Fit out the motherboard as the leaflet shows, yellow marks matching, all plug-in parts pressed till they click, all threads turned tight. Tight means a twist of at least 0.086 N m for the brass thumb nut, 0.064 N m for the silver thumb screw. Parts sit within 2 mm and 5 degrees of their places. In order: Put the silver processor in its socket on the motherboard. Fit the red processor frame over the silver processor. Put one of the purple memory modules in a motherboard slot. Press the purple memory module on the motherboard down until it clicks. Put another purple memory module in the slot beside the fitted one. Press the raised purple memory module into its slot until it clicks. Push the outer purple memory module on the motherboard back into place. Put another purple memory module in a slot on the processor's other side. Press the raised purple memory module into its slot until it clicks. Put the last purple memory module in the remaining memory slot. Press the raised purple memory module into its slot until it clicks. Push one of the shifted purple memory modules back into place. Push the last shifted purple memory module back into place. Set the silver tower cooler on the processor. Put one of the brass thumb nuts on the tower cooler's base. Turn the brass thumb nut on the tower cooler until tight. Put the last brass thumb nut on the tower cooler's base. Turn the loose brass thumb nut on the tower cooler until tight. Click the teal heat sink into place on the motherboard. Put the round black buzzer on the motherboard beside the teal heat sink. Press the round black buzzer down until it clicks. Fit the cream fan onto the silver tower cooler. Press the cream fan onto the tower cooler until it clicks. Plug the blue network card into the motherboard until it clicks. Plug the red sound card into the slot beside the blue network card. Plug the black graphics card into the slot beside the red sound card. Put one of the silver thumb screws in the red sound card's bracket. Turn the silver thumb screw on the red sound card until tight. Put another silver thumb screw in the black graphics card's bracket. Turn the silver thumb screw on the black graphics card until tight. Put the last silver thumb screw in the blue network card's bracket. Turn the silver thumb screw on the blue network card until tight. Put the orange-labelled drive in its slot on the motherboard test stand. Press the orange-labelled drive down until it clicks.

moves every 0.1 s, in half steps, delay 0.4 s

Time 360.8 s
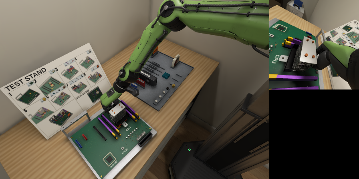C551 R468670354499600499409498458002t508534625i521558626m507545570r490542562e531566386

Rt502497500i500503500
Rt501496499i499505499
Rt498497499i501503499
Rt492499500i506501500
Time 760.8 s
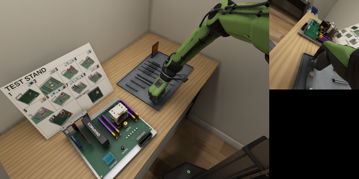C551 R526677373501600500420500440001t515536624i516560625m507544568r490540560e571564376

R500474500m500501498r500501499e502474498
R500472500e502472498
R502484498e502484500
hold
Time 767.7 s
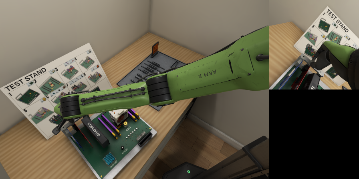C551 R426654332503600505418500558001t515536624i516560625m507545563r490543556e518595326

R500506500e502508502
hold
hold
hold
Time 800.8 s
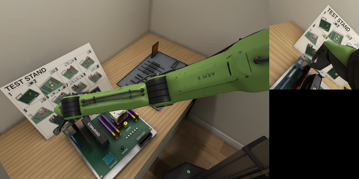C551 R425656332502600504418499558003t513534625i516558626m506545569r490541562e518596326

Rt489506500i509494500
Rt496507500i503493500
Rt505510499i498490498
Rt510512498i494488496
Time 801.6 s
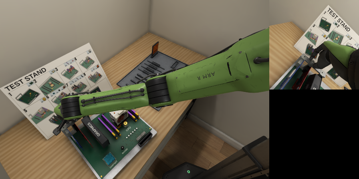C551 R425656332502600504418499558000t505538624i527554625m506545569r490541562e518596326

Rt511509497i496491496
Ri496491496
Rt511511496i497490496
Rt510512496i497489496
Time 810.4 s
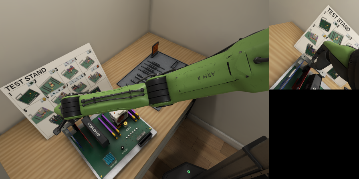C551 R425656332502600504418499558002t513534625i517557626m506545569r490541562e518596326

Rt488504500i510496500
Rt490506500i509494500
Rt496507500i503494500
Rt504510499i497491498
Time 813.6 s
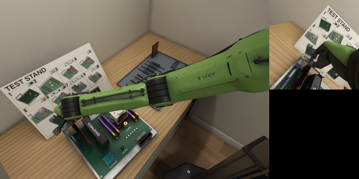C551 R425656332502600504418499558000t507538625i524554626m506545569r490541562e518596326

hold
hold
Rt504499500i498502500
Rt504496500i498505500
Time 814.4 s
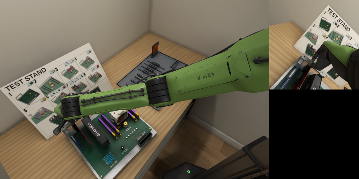C551 R425656332502600504418499558002t512534625i517557626m506545569r490541562e518596326

Rt491506499i508494499
Rt498508499i502493499
Rt506510499i497490498
Rt510511498i494488496
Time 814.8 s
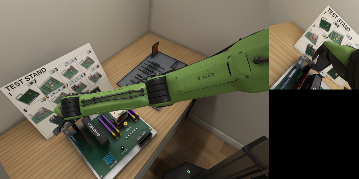C551 R425656332502600504418499558008t511530625i520562626m506545569r490541562e518596326

Rt511507499i495492497
hold
hold
Rt510509497i497492496
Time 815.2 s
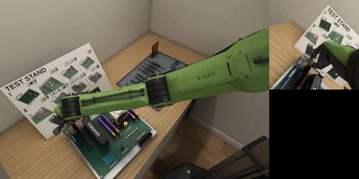C551 R425656332502600504418499558000t505538624i526553625m506545569r490541562e518596326

Rt510509497i496491496
Rt511510496
Ri497489496
Rt510512496i498489496
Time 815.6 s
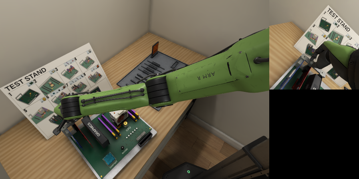C551 R425656332502600504418499558000t508537625i523554626m506545569r490541562e518596326

hold
Rt504500500i498501500
Rt503497500i499504500
Rt503496500i499505500
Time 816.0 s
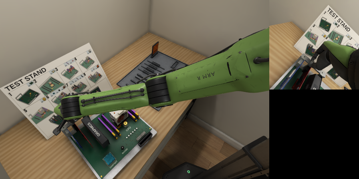C551 R425656332502600504418499558001t511535624i519556626m506545569r490541562e518596326

Rt499497499i502503499
Rt493500500i507501500
Rt488503500i510497500
Rt489506500i510495500
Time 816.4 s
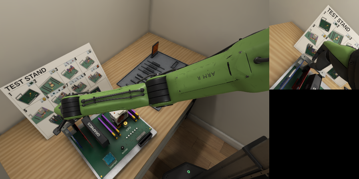C551 R425656332502600504418499558005t515532625i516559626m506545569r490541562e518596326

Rt495507499i505493499
Rt503509499i498491498
Rt509511499i494488497
Rt510511499i494489497
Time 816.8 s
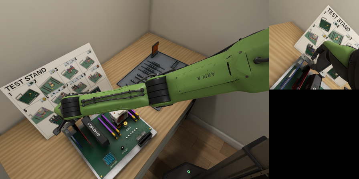C551 R425656332502600504418499558007t509531625i523561626m506545569r490541562e518596326

Rt510507499i496493497
Rt511507498
Ri497492496
Rt511509497i497491496
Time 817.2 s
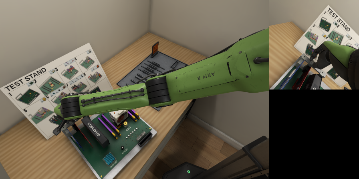C551 R425656332502600504418499558000t506538624i525553625m506545569r490541562e518596326

Ri496491496
Rt510511496i496490496
Rt510512496
hold
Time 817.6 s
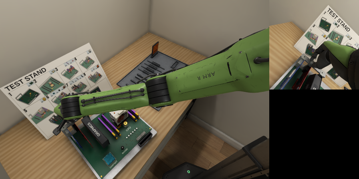C551 R425656332502600504418499558000t508537625i523554625m506545569r490541562e518596326

Ri500488496
Rt504498500i498503500
Rt503495500i498505500
Rt501496500i500505500
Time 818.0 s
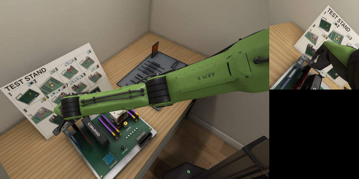C551 R425656332502600504418499558001t511534625i518557626m506545569r490541562e518596326

Rt496498500i505502500
Rt490502500i509499500
Rt489505500i511495500
Rt493507499i507494499
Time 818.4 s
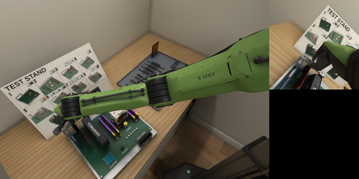C551 R425656332502600504418499558005t515532625i516559626m506545569r490541562e518596326

Rt500508499i501492498
Rt507511498i495489497
Rt510511498i494488496
Rt510507499i495492498
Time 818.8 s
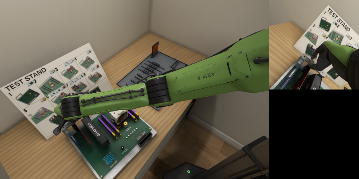C551 R425656332502600504418499558006t506532625i525560626m506545569r490541562e518596326

Rt510507499
Rt510508498
Rt511509497i497492496
Ri497491496
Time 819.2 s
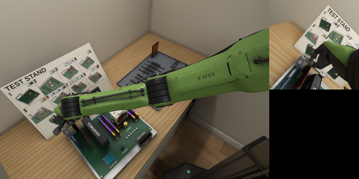C551 R425656332502600504418499558000t506538624i525553625m506545569r490541562e518596326

Rt511511496i496490495
hold
Rt510513496
Ri500488496
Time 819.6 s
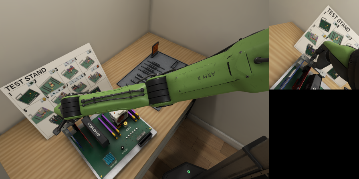C551 R425656332502600504418499558000t508536624i523554626m506545569r490541562e518596326

Rt504499500i498502500
Rt504496500i498505500
Rt503496500
Rt498497500i503503500
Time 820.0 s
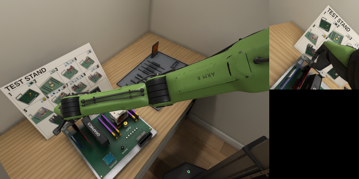C551 R425656332502600504418499558002t512534625i518557626m506545569r490541562e518596326

Rt492500500i508500500
Rt488504500i511496500
Rt489506500i509494500
Rt496508499i503493499
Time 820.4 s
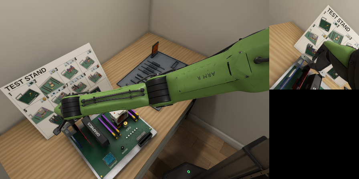C551 R425656332502600504418499558007t516531625i516561626m506545569r490541562e518596326

Rt505510499i497491498
Rt510512498i494488496
Rt511507499i495492497
hold
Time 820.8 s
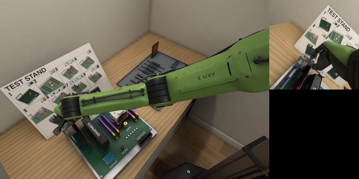C551 R425656332502600504418499558004t504533625i527558626m506545569r490541562e518596326

Rt510507498
Rt510508498i496492497
Rt511509497i496491496
Ri496491496
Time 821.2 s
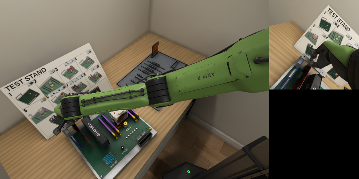C551 R425656332502600504418499558000t506539624i525553625m506545569r490541562e518596326

Rt511511496
Ri498489496
Rt510513496
Rt505500500i497501500
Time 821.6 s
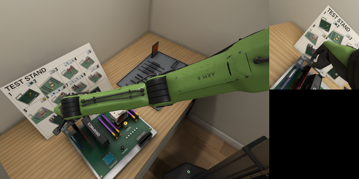C551 R425656332502600504418499558000t508536625i522555626m506545569r490541562e518596326

Rt504497500i498503500
Rt503495500i498505500
Rt500497499i501504499
Rt494499500i506502500
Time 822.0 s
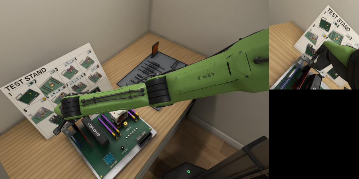C551 R425656332502600504418499558002t512534625i518557626m506545569r490541562e518596326

Rt490503500i510498500
Rt489506500i510495500
Rt494507499i506493499
Rt502509499i500492498
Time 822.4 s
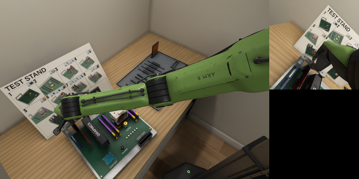C551 R425656332502600504418499558008t516530624i516561626m506545569r490541562e518596326

Rt508511499i495489497
Rt510511498i494488496
Rt510507499i496492498
Rt510507499
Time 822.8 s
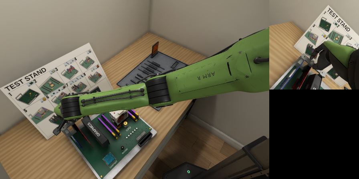C551 R425656332502600504418499558001t504535624i527557626m506545569r490541562e518596326

Rt511507498i496492497
Rt511508497i496492496
Ri496491496
Rt512510497i496491496
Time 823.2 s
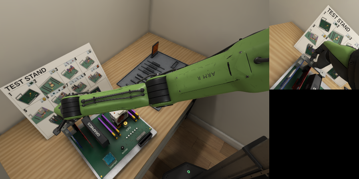C551 R425656332502600504418499558000t506538624i524553625m506545569r490541562e518596326

Rt512511497
Rt513512496
Ri499490496
Rt510509498i499493497
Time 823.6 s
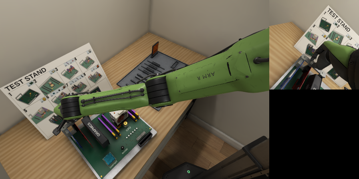C551 R425656332502600504418499558000t507536624i522554625m506545569r490541562e518596326

Rt509501500i498500499
Rt508494501i499506500
hold
R498498496t504496500
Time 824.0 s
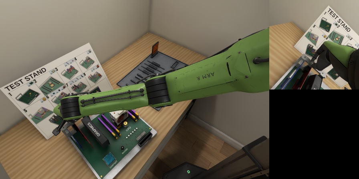C551 R425656332502600504418499558000t507535624i518556626m506545569r490541562e518596325

Rt500498500
R500500500t499499500i501501500
Rt500501500i499500500
Rt500501500i500501500m500500502r500500501
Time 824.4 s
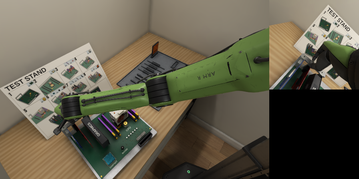C551 R426656332502600504418499558007t516531625i516561625m506545569r490541562e518596326

R500500500t499501500i499501500m500499504r500499504
Rm500499504
Rt499505500i500495500m500499503
hold
